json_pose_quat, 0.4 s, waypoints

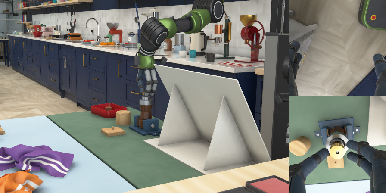R 591 -313 951, 0 1 -100, 42 91 1, 32, tips 0 -25 145, 12 24 146, -12 24 146. L 477 221 849, 0 0 -100, -100 0 0, 126, tips 0 75 145, 12 -74 147, -12 -74 147. Base. Camera 1747 592 1204, -77 -61 -18, -62 79 0
{"right": {"position": [0.591, -0.313, 0.951], "rotation": [0.003, -0.214, -0.977, -0.006], "gripper": 0.032, "thumb": [0.000, -0.025, 0.145], "index": [0.012, 0.024, 0.146], "middle": [-0.012, 0.024, 0.146]}, "left": {"position": [0.477, 0.221, 0.849], "rotation": [0.001, 0.707, -0.707, -0.001], "gripper": 0.126, "thumb": [0.000, 0.075, 0.145], "index": [0.012, -0.074, 0.147], "middle": [-0.012, -0.074, 0.147]}, "base": [0.000, 0.000, 0.000]}

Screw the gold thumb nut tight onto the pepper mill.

{"right": {"position": [0.590, -0.314, 0.951], "rotation": [-0.002, 0.305, -0.952, -0.001], "index": [0.012, 0.025, 0.146]}, "left": {"rotation": [0.000, 0.707, -0.707, 0.000]}}
